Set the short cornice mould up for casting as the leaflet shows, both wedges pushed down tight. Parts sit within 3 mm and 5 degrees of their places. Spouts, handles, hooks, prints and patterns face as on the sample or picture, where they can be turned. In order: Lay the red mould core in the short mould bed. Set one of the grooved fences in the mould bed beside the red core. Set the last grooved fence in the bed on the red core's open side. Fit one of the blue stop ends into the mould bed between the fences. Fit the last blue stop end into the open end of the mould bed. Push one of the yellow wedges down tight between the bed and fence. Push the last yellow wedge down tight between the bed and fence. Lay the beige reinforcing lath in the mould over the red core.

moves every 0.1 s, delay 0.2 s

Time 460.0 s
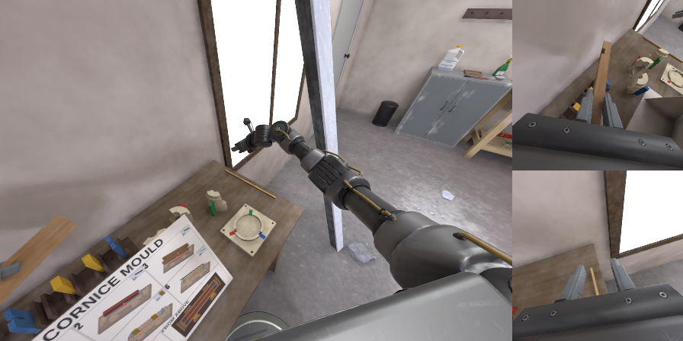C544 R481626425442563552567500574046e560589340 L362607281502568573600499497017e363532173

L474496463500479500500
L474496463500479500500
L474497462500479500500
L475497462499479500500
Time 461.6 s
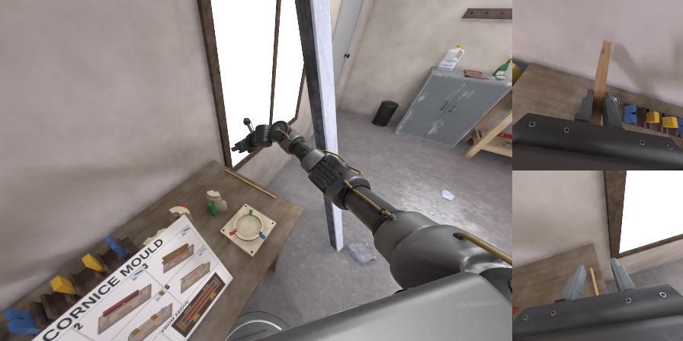C544 R481626425442562553567500574046e560589340 L322606220434568532543500590017e389519152

L480505459499479500500e495495506
L482507458499479500500e493496508
L483508457500479500500e492496509
L487509457500479500500e492498508
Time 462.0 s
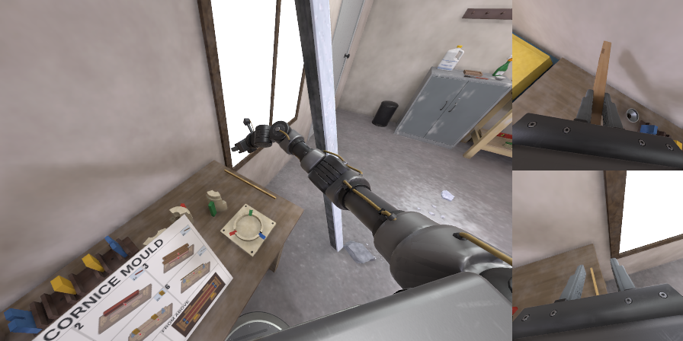C544 R481626425442562553567500574046e560589340 L315608206428568514519500598017e388517153

L491510456500479500500
L498511456499478500500
L506513457499478500500
L517513462500479500500
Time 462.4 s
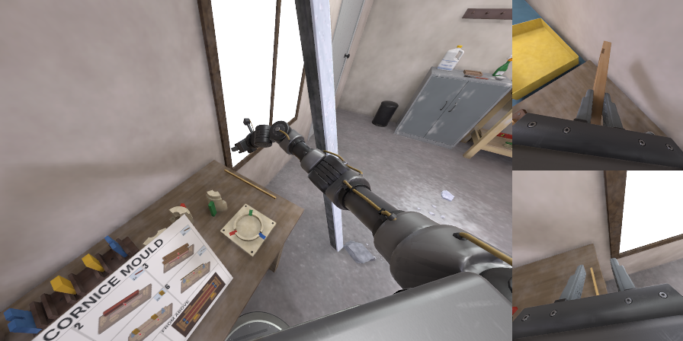C544 R481626425442563553567500574046e561589340 L310611188427568493491500600017e385516156

L526511466500479500500
L535510471500479499500
L539509477500479499500
L541508481500479499500
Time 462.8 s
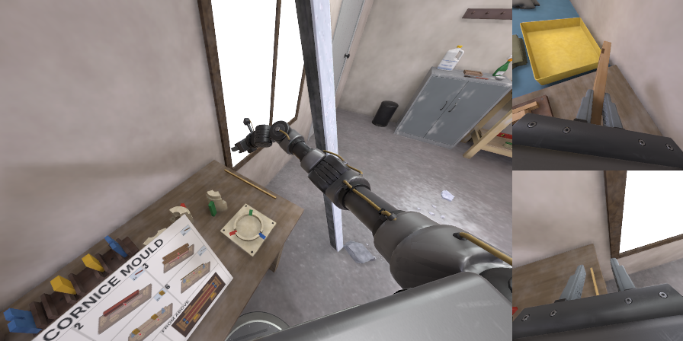C544 R481626425442562553567500574046e560589340 L319617173433568470459500591017e381515160

L543508483500479499500e473501532
L545511484499479499500e469507534
L549517484499479500500e464516537
L548525485500482500500e462528539
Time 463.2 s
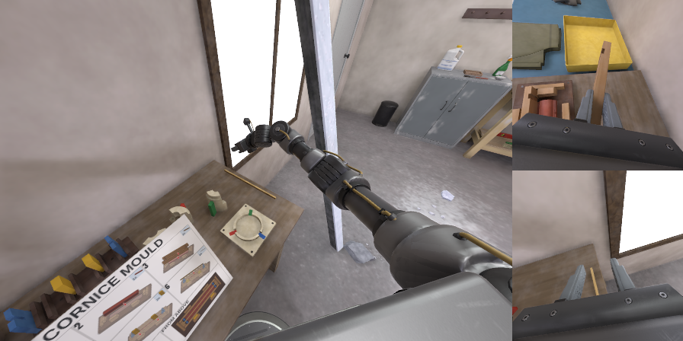C544 R481626425442562553567500574046e560589340 L333620166443568455438500578017e372515171

L542535488500485499500e463541537
L532541492500490499500
L519541496500494499500
L509534498
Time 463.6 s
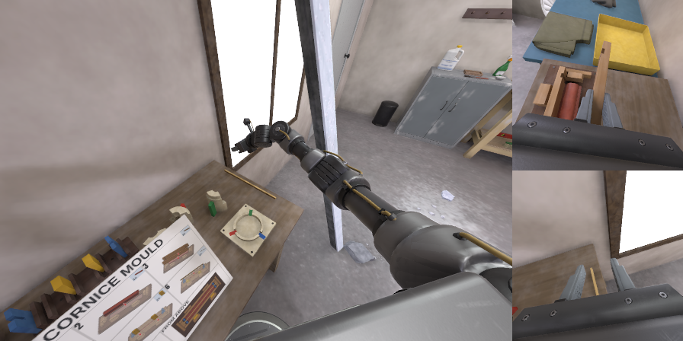C544 R481626425442563553567500574046e560589340 L351633160455568442421500561017e358529185

L504522499
L502512500
L502505500
hold
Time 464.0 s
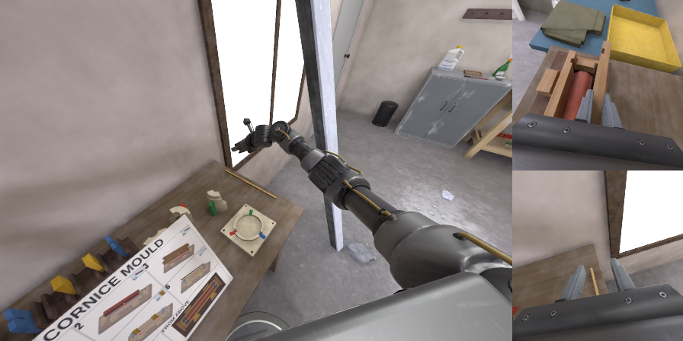C544 R481626425442563553567500574046e561589340 L353643160457568441420500560017e353540191

hold
L500500501
hold
hold
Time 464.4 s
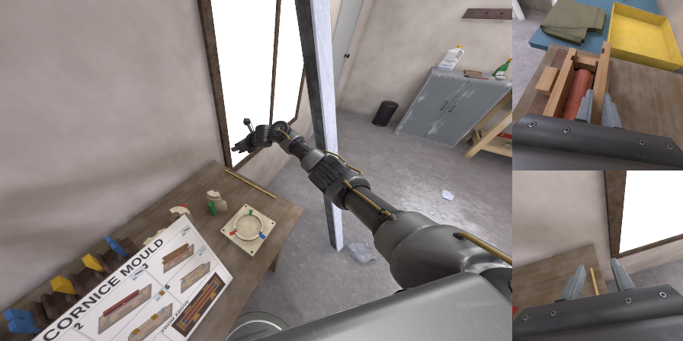C544 R481626425442562553567500574046e561589340 L353643160457569441420500560017e353540191

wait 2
L501503500500499500500
L502507500499498500500
L502510500
L501513501
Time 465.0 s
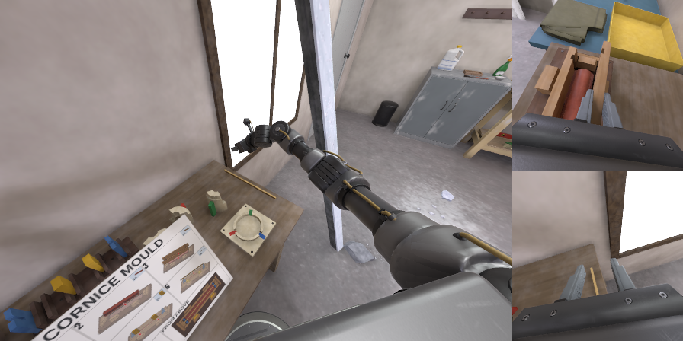C544 R481626425442562553567500574046e560589340 L353645160457568441419500559017e352542192

L500514500
L500514501
L500512500
L501511500
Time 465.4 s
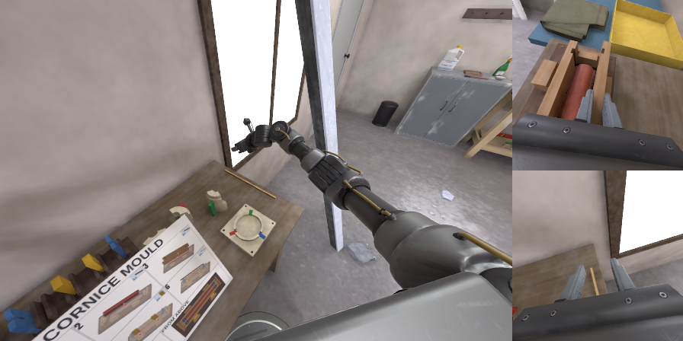C544 R481626425442562553567500574046e560589340 L354651160457568440419501558017e351548195

L501509500
L501507500
hold
hold
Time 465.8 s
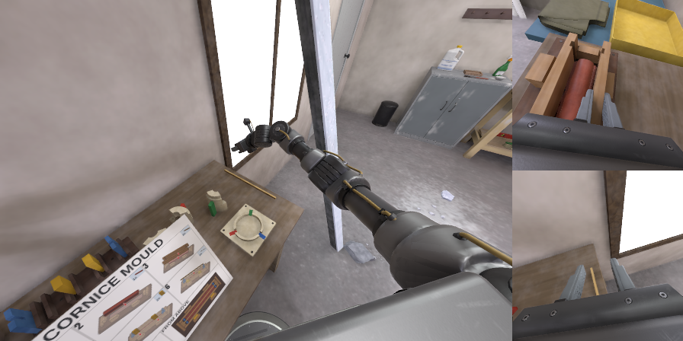C544 R481626425442563553567500574046e561589340 L354654160457568440419501558017e350552197

hold
L500501500
hold
L500501500500500500529
L500501500
hold
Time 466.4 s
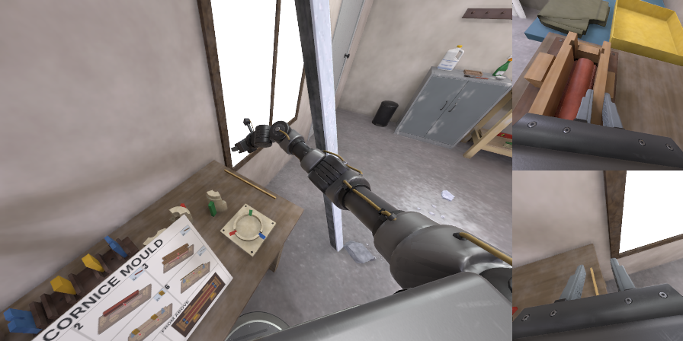C544 R481626425442562553567500574046e560589340 L354654160457568440419500559017e350552197

hold
hold
hold
L501497501
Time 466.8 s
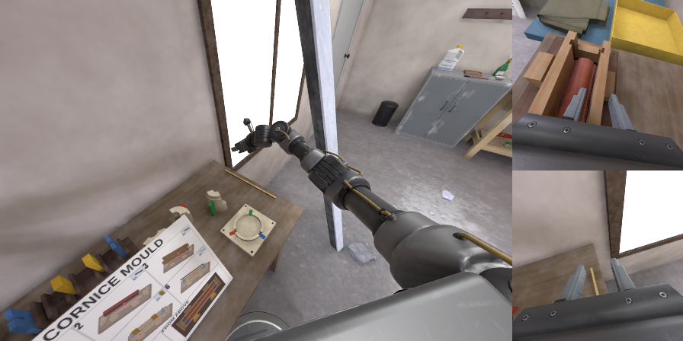C544 R481626425442563553567500574046e561589340 L354654160457568440419501559046e350552197

L502493502
L503485504
L503475507
L499465511500502500500
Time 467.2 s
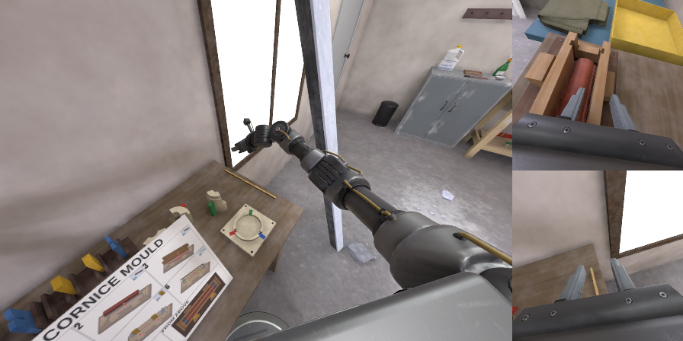C544 R481626425442562553567500574046e560589340 L354653160457568440419501559046e350551197

L491457515500506500500
L481454519500511501500e511454485
L474456522500515501500e513448491
L472461524500519501500e516449493
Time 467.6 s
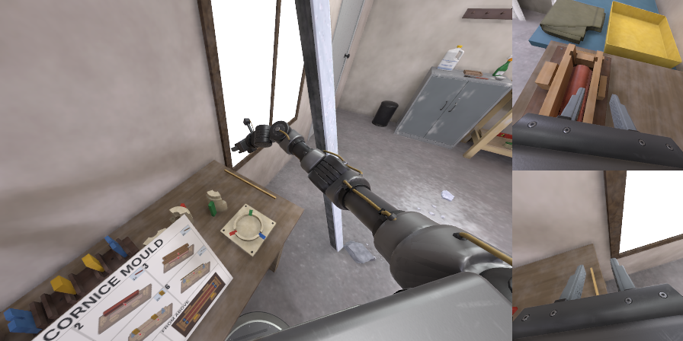C544 R481626425442562553567500574046e560589340 L352639165455568443422501562046e353537191

L474468525500521500500e521455484
L476474524500521500500e527463471
L478477525500521501500e532472459
L479479526500521501500
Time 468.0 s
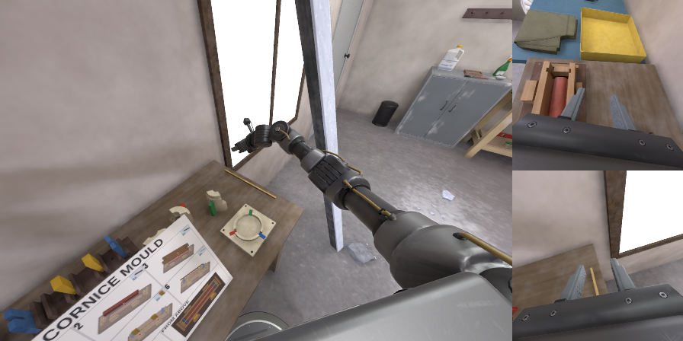C544 R481626425442563552567500574046e560589339 L342625174442568456440501580046e361519185

L481480528500521500500
L482482531501521500500
L483484533501521500500
L485486535501521500500
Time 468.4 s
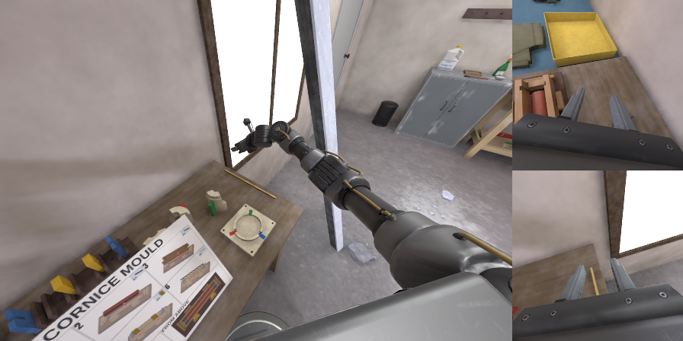C544 R481626425442562552567500574046e560589340 L334616185431568473464501593046e376515166

L486487537500521500500
L488489539500522501500
L490491540500522501500
L493492540501521501500
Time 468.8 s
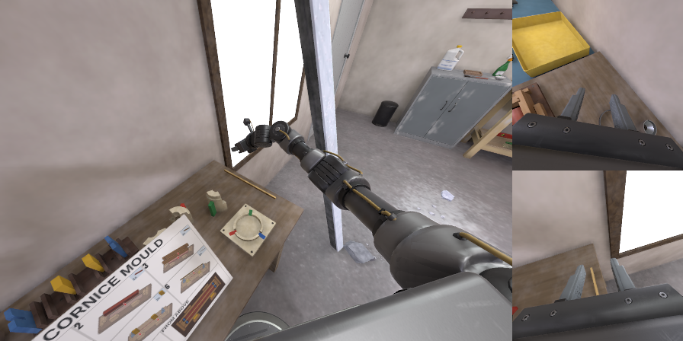C544 R481626425442562553567500574046e560589340 L327610201426567496495501600046e385521153

L495494541501521500500e505526487
L497495541500521500500e501526491
L499497541500521500500e499523494
L502498541500521500500
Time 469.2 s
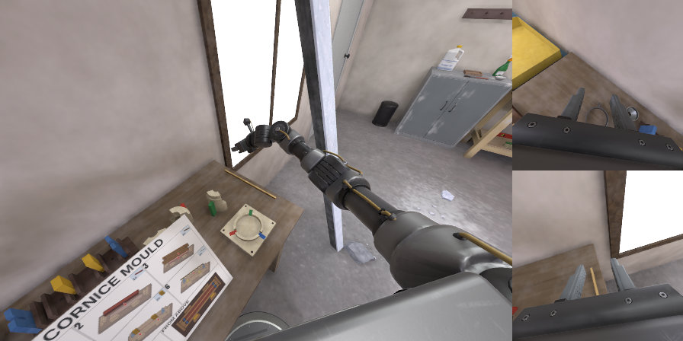C544 R481626425442562553567500574046e560589340 L325608214427567515520500598046e387531148

L504500542501521501500
L506501541501521501500
L508502540501521500500
L509502539500521500500
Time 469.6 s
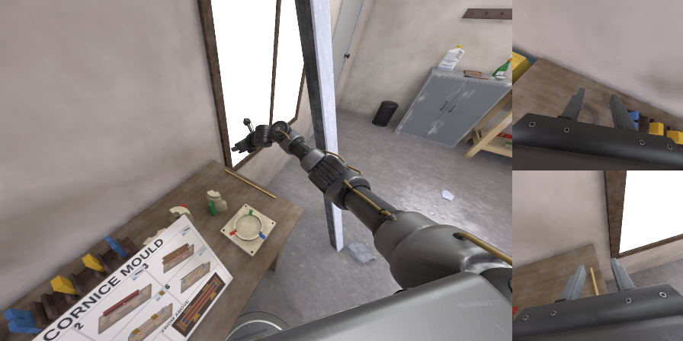C544 R481626425442562553567500574046e560589340 L326608232435566537549500587046e385539148

L510503539500521501500
L512504539500521501500
L514505538501521500500e486516510
L515506537501521500500
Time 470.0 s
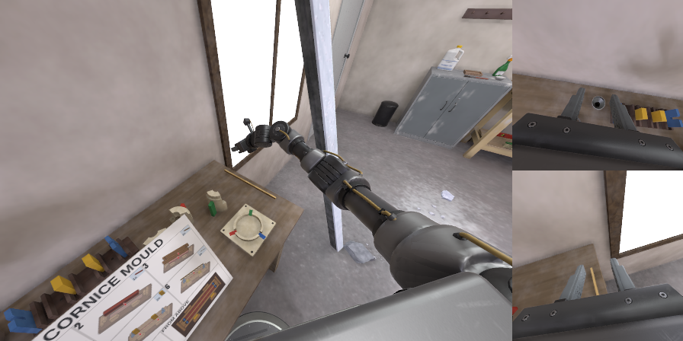C544 R481626425442562553567500574046e560589340 L330609248447566554572501570046e380544151

L516506536501521500500
L517507535501521500500
L518507535500521500500
L519508535501521500500
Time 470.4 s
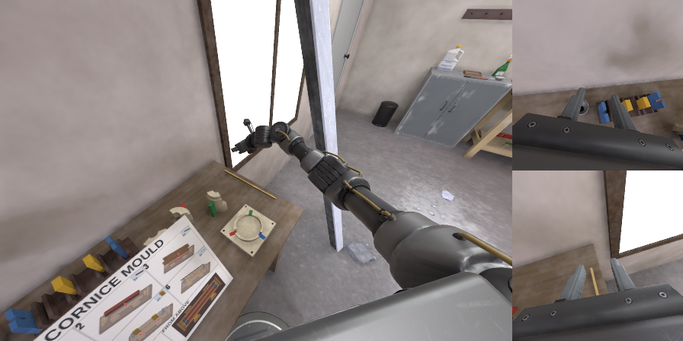C544 R481627425442562553567500574046e560589340 L335612260462565566587500550046e374549157

L520508534501521500500
L520509533501520500500e481509524
L521509532501520500500e481507526
L522510531500521500500e481507528
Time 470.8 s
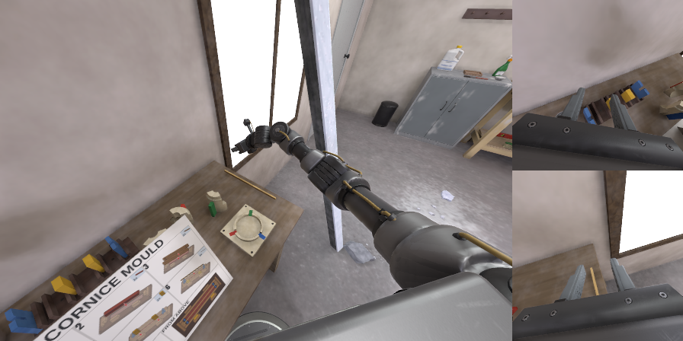C544 R481627425442563553567500574046e560589340 L343615274482565574597500523046e366551165

L523511530500521500500
L522511530501521500500
L523511529501520500500
L524512528501521500500
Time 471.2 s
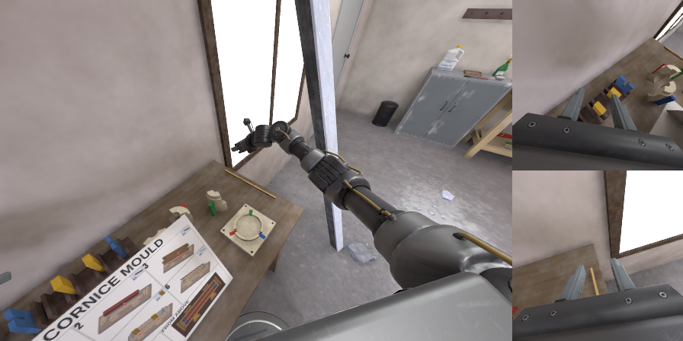C544 R481626425442562553567500574046e560589340 L352619288506564576600500492046e359552176

L524513527500520500500
L525515527500520500500
L526516529501520500500
L528520530501519500500
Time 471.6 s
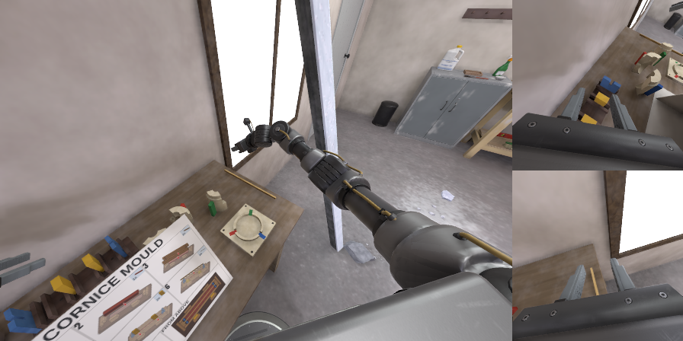C544 R481626425442562553567500574046e560589340 L362624299527564572594500465046e352554191

L530524532501517500500
L529528530500513500500
L524529525500508500500
L516524516500504500500
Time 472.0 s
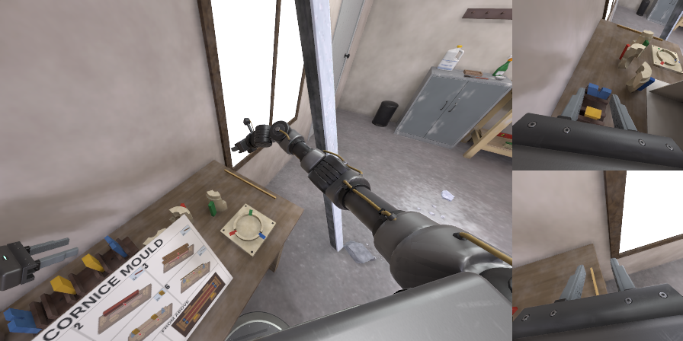C544 R481626425442563553567500574046e560589340 L372632309542563565584500445046e348557210

L508516509
L503509503
L501505501
hold
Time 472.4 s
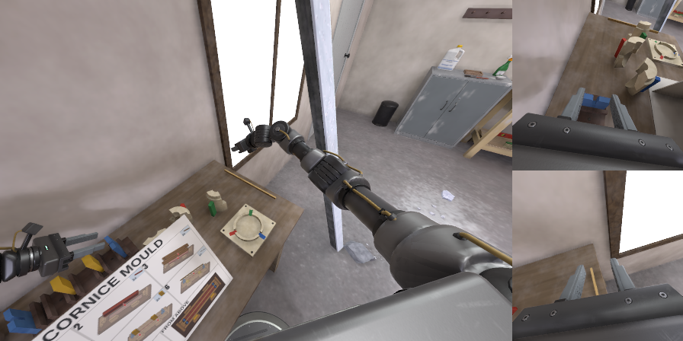C544 R481626425442563553567500574046e560589340 L377640315546563563581500441046e347560219

hold
hold
hold
hold
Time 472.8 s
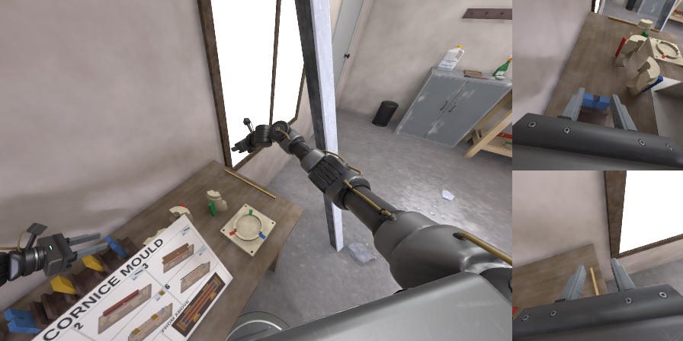C544 R481626425442562553567500574046e560589340 L377641316546563563581500441046e347560219

L501504501500500500540
L503510503500500499540
L505518505500500499540
L506522507500500500540e501508517
L505520506500500500529e501506517
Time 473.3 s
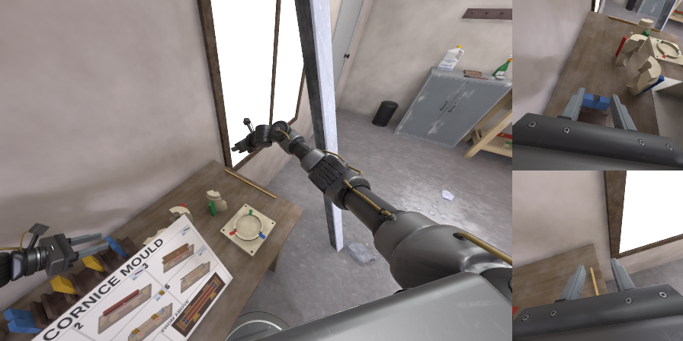C544 R481626425442562553567500574046e560589340 L378645317546562563581500441061e347562222

L503514504
L502507502
hold
hold
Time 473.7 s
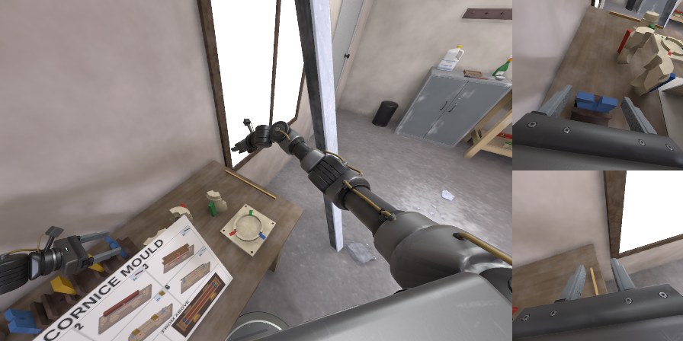C544 R481627425442563552567500574046e560589340 L380651319546562563581500441090e347564227

hold
L500500500500500500460
L500500500500500500460
L500500500500500500460
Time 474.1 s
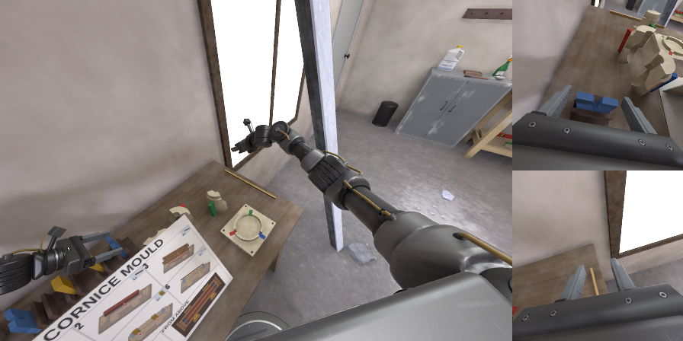C544 R481626425442562553567500574046e560589340 L380651319546562563581500441087e347564227

L500500499500500500460
L500500499500500500490
L500500500500500501490
L500497500500500501490
L500493500
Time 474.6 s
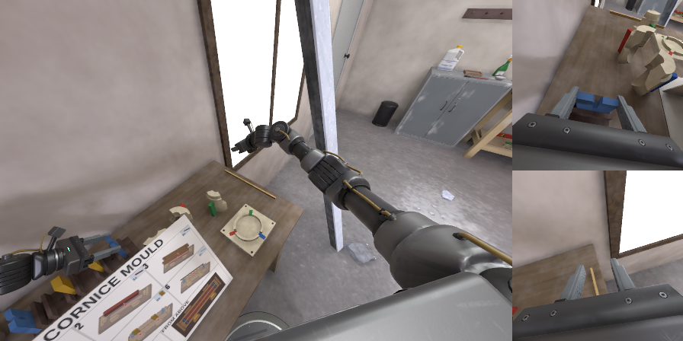C544 R481626425442562553567500574046e560589340 L380651319546562563581500441067e347564227

L500484500
L500475500
L499464498500499500500
L498455495499498499500
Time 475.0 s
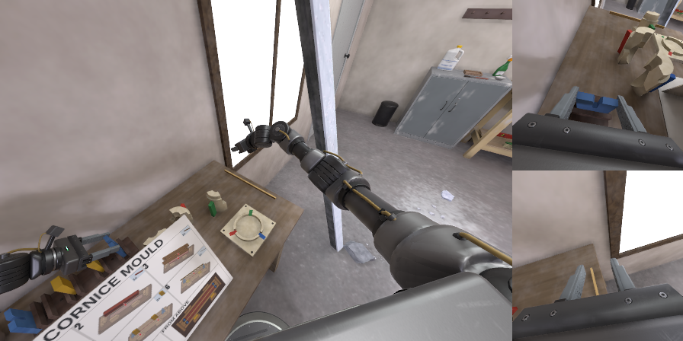C544 R481627425442563552567500574046e560589340 L380646319546563563581500441067e347562224

L493450490500495500500
L487448483500491500500
L480452475500486500500
L475458471500483499500
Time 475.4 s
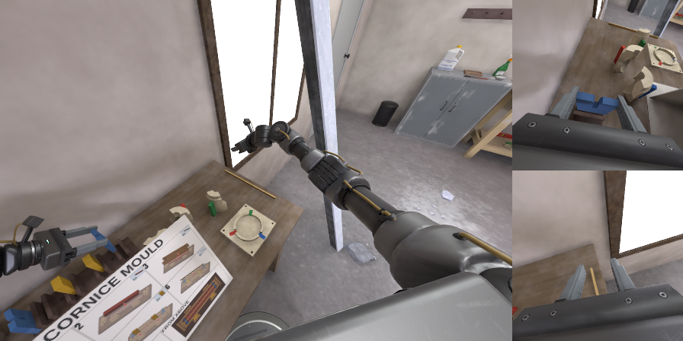C544 R481627425442563552567500574046e560589339 L378630316543563565584500445067e347556211

L472466469500481500500e514498447
L471473470500480500500e515501452
L469479471500479500500e516502456
L467482471500479500500e517500460
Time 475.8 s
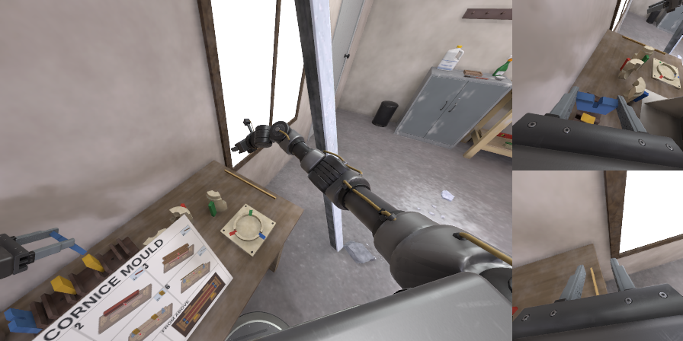C544 R481626425442562553567500574046e560589340 L368614305526563573594500466067e352554191

L467485469500480500500e517501464
L466486469500480500500
L466488468500479500500
L465490467500479500500
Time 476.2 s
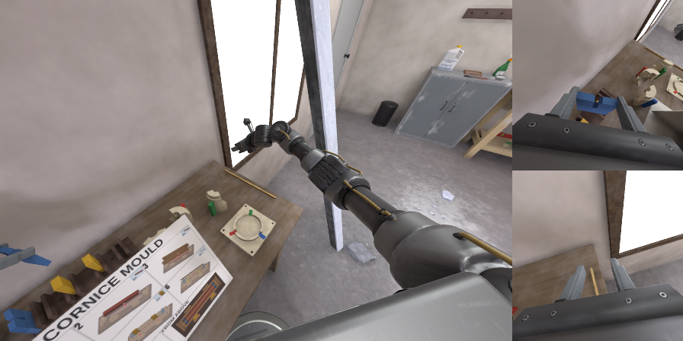C544 R481626425442562553567500574046e560589340 L354607291503563578600500497067e359555176

L465491467500479500500
L465492467500479501500e517501476
L465492466500479501500
L466493464500479500500
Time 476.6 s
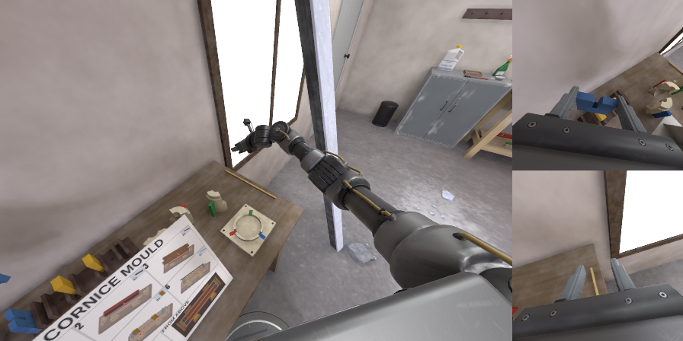C544 R481627425442562552567500574046e560589340 L341604280484563576598499522067e366554165

L467494463500479500500
L468495462500479500500
L470496462500479500500e513499485
L472497460500479500500
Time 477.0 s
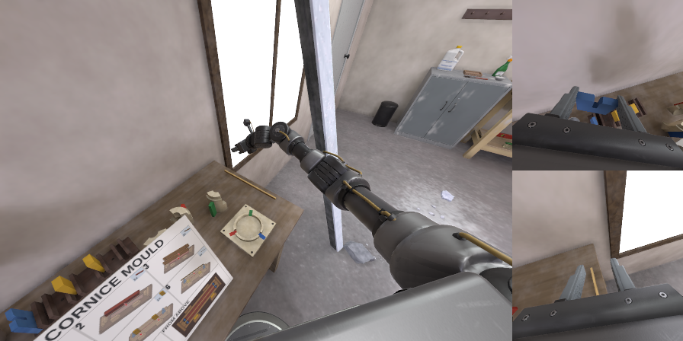C544 R481627425442562552567500574046e560589340 L328602266463563568588500548067e372554158

L473497458500479501500
L476497457500479501500
L479497455500479500500
L482498454500479500500e512494488
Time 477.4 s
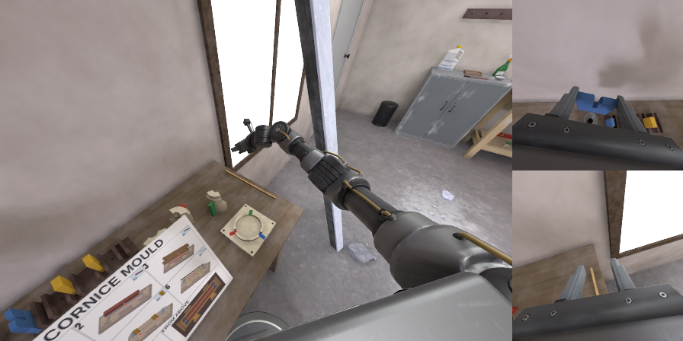C544 R481627425442562553567500574046e560589340 L317600250445562555571500571067e378552152

L485499453499480500500e513495489
L488500452499479500500
L492500451500479500500
L496501451500479500500
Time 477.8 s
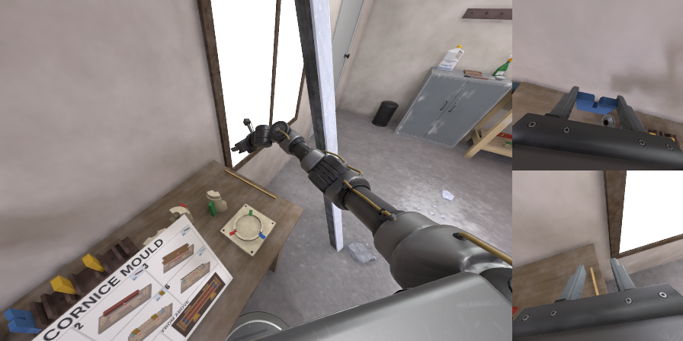C544 R481626425442562553567500574046e560589340 L310599232432563538548500588067e383549148

L499501451500479500500
L503502451499479500500e512491493
L506503451500480501500e514491491
L508504452500480500500e513488493
